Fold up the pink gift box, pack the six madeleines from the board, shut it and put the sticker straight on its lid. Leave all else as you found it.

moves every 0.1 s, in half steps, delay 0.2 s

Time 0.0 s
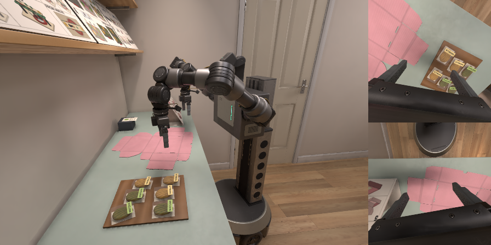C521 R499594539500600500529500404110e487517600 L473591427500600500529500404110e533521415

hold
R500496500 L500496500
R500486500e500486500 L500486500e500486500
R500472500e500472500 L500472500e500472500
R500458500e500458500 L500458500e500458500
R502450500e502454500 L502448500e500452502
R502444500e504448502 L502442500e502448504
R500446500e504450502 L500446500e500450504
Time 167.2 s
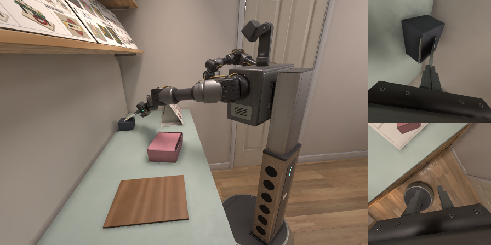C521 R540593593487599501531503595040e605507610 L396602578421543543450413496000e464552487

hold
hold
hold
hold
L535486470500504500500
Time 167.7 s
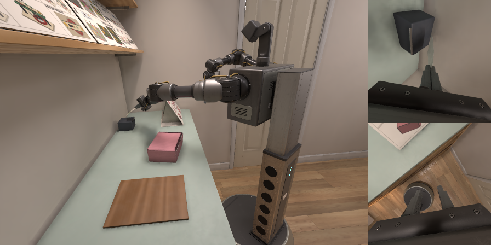C521 R540593593487599501531503595040e605507610 L398592578421544543450413496000e462546485

L570476441500508500500
L591474419501512501500
L595488418501514501500e476490397
L595498420500514500500e485496407
L597504425499512499500e489498420
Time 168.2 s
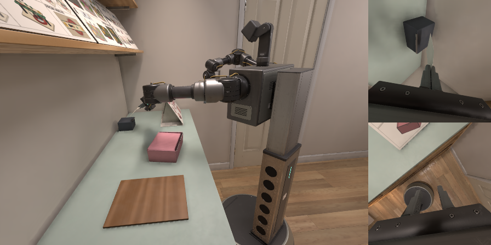C521 R540593593487599501531503595040e605507610 L411589567423543548451413499000e457544471

L595504426500512497500e495502426
L591504427500512500500e496502433
L560502450500508500500
hold
hold
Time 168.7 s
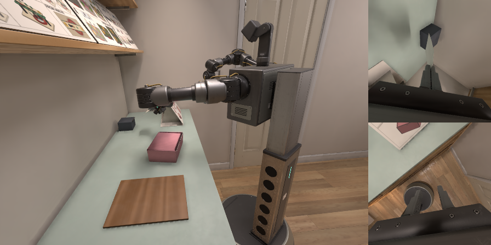C521 R540593593487599500531504595040e605508610 L434589548429543556451413504000e455543451

hold
L501500501
hold
hold
hold
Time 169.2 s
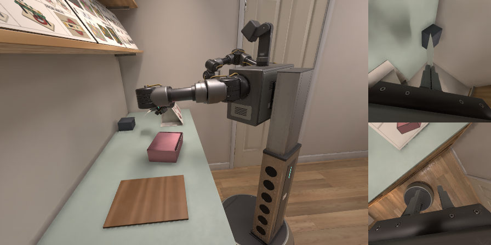C521 R540593593487599501531503595040e605507610 L435589548430543556450413504000e455544449

B500500502
B500500511
B500500523
L497500494 B500500537
R496498495 B500500549
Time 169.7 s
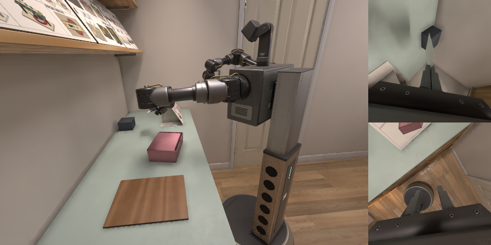C521 R538593592487599500529504596040e603507610 L434589545428543555450413503000e455544448

B500500559
R498500497 L500500497 B500500566
B500500573
L501498497 B500500578
B500500581
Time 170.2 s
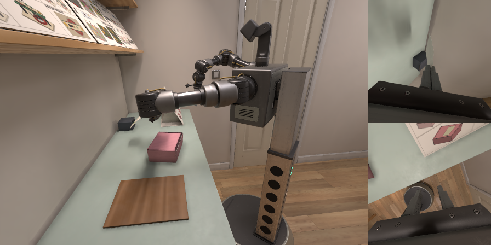C521 R516593575487599498510503599040e580507607 L424589508419543540450413493000e463544420

B500500580
B500500581
B500500575
B500500570
B500500562
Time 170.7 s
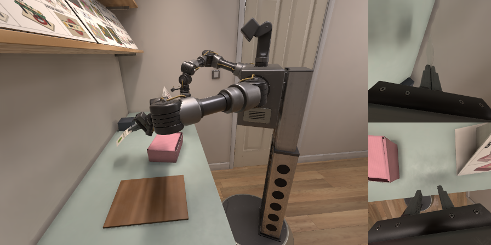C521 R492593544489599494482503598040e544507593 L423589453411543515454413480000e485544380

B500500553
L500500504 B500500542
B500500529
B500500517
R502500506 L498498506
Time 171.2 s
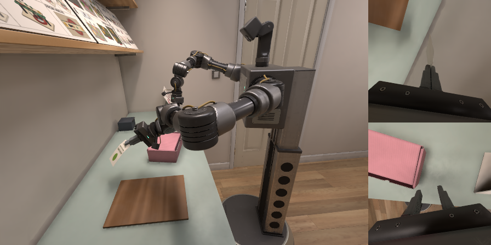C521 R481593520490599493463503593040e521507576 L431589418410543498459413471000e508544356

hold
hold
hold
hold
L525502543500514500500
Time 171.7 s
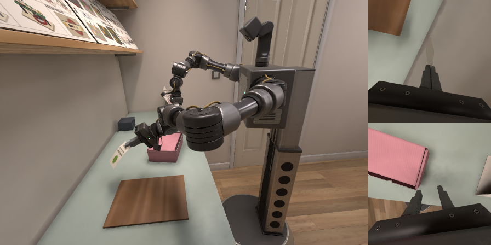C521 R481593518490599492461503592040e519507574 L432589415410543496460413471000e511544354

L551506589500528500500
L569508618500538500500e490510514
L569508614500538500500e490510514
L569506614500538500500
L569508614500538500500
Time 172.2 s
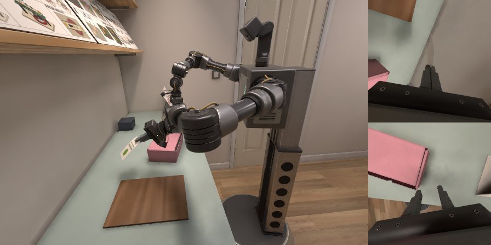C521 R481593518490599492461503592040e519507574 L442590432411543513455413478000e510545355

L569506614500538500500
L569508616500538500500e479528535
L571506616500538500500
L571506614500538500500
L571506614500538500500
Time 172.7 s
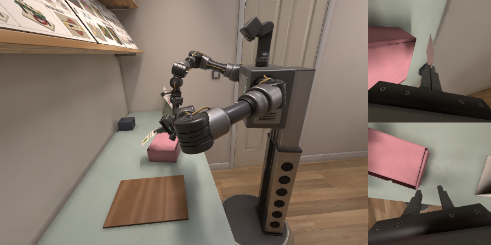C521 R481593518490599492461503592040e519507574 L459592460419543540450413494000e505551362

L567508606502536500500
L546504571502524500500e485520536
Le492502514
hold
L500500498
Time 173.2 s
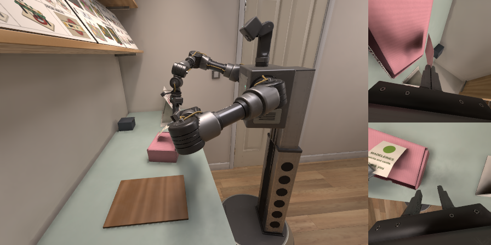C521 R481593518490599492461503592040e519507574 L473594483432543560451413507000e500558374

hold
R490504484500504500500 L504516500
R469512457502510502500 L510540496498502500500
R452518429502514502500 L516558492
R446522416502514502500 L518558489
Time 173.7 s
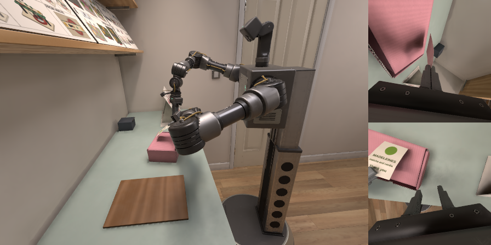C521 R480593517490599492463503593040e518508573 L474596483433543560450413507000e500559374

R446522416502516502500 L520554493
R448522421502516504500 L518546497
R454526427502516504500 L514540500
R460536431502512504500 L508536500
R472550439 L504528500
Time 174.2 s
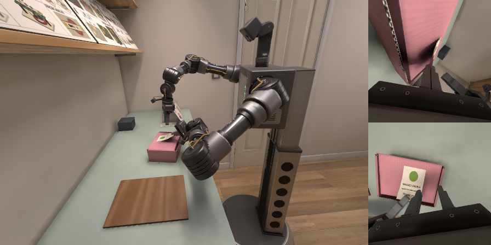C521 R466599497488599496475501597040e512513549 L478609481433544560450414508000e510580371

R485558450
R493558466
R497552480
R498542490
R500532494
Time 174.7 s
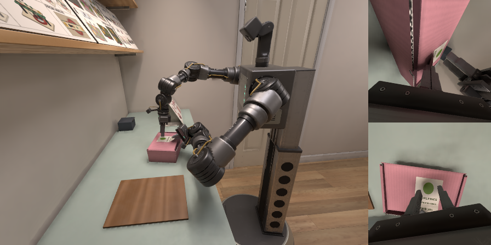C521 R461611485487599497479500598040e510524531 L479614481433544560451413508000e515587371

R500520498
hold
hold
L500500500500500498514
L500500500500500498509
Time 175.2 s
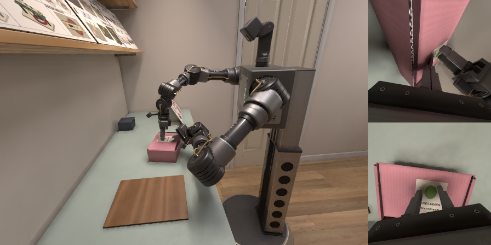C521 R461616484486599497479500598040e510528529 L479613481433544560451413508000e515587371

L502502500500500500500
hold
L504498500
L514490500
L526480495500500498506
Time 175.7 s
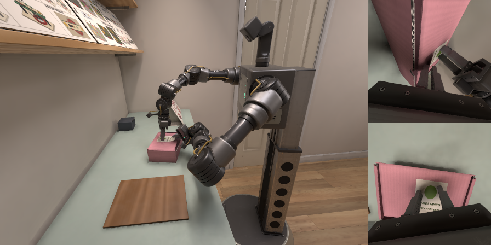C521 R461616484486599497479500598040e510528529 L479614481433544560451413508008e515587371

L532476487496500494500
L527474481494500492518
R504500500 L515480478490502488500
R508496500 L501488470488502486500
R508492500 L489492458486500484500e428314518
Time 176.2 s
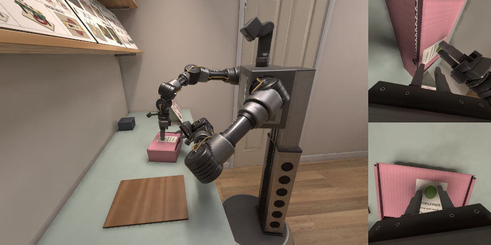C521 R461616484486599497479500598040e510528529 L486608478435547559447416510026e513582369

R508486502 L491498456483498482500e451346525
R514486498 L489494450483498480516e471362523
R528490495 L482492434477498475500e484358512
R542500495 L474492415469498467519
R534510497 L465486401465498465500
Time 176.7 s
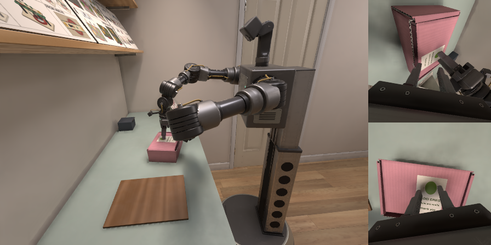C521 R464614483486599497479500598040e510526530 L484606469442562553437425519042e499546372

R520524499 L463488395465498463521
R506520498 L461488395469498465500
R502508498 L461488401471498467500
R502492498 L476492433481500477500
R508480498
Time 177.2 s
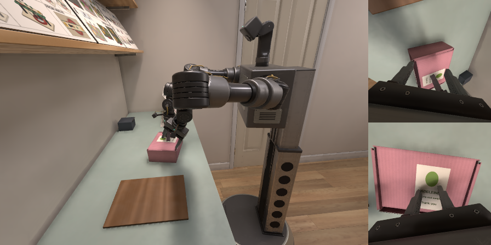C521 R469617483486599497479500598040e510527533 L476603445463587533419453535077e504521366

R530480497 L498498496
R554490494
R548506495 L500498500
R526514497
R508520500
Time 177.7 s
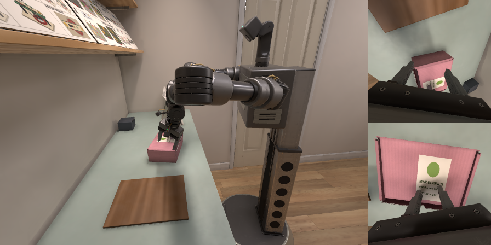C521 R476614482486599497479500598040e510525535 L473602440470591528416461538077e506518364

R500518500
hold
R500504500
hold
hold
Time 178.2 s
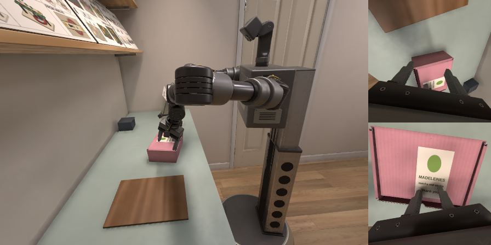C521 R478617481486599497479500598040e509527536 L473602439470591528416461538077e506518364

hold
R500480500e502482500
R500456502e506460504
R502436508e506452514
R509434520500502498517e509450526
R513438544500506498500e511440542
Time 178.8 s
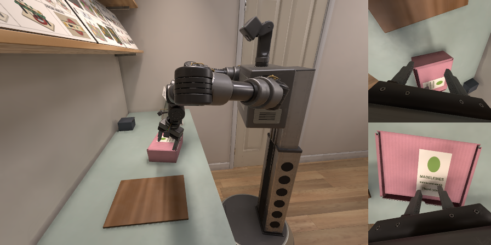C521 R478612482486599497479500598040e510523536 L473603439470591528416461538077e506518364

R518448568502510496531e514442558
R522454581502512496500e514450572
R526458583502514496527
R526460583502514496500e520456573
R526460583502512496514e528450569
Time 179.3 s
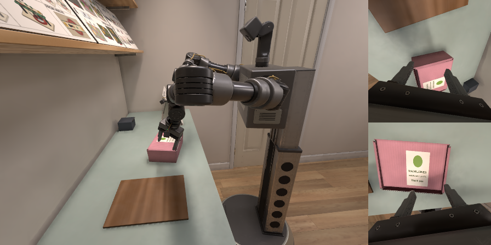C521 R482598495488599499486500599078e513510547 L473602439470591528416461538077e506518364

R524458583502512494500e532452569
R524460579502512496500e530464567 Le498492506
R515474552
hold
hold
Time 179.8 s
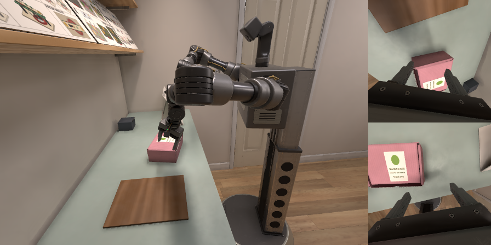C521 R488588515490600501496499600098e519500565 L473602439470591528416461538077e506518364

hold
R500500498500500498500
hold
hold
hold
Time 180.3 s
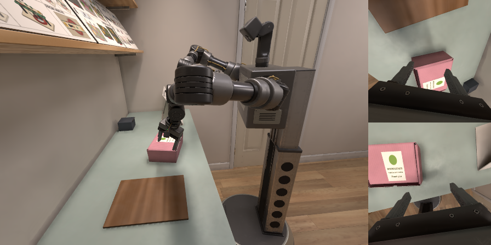C521 R488588516492600501496499600098e520499567 L473603439470591528416461538077e506518364

hold
hold
hold
hold
hold
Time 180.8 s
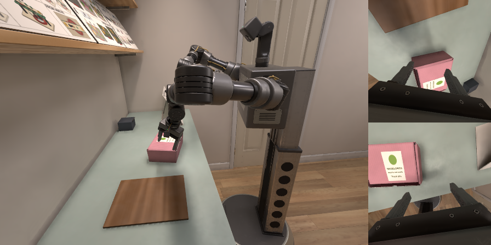C521 R488588516492600501496499600098e520499567 L473603439470591528416461538077e506518364

hold
hold
hold
hold
hold
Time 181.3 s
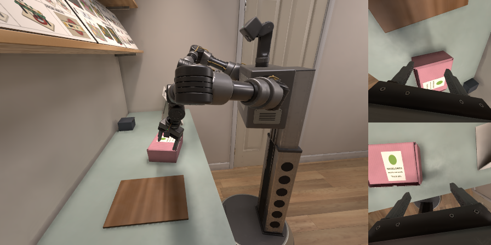C521 R488588516492600501496499600098e520499567 L473602439470591528416461538077e506518364

hold
hold
hold
hold
hold
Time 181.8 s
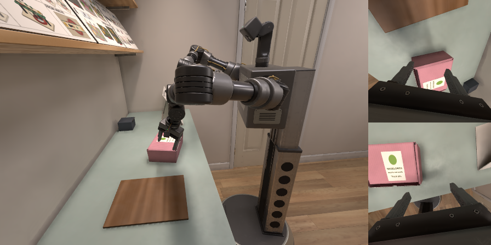C521 R489588516492600501496499600098e520499567 L473602439470591528416461538077e506518364

done
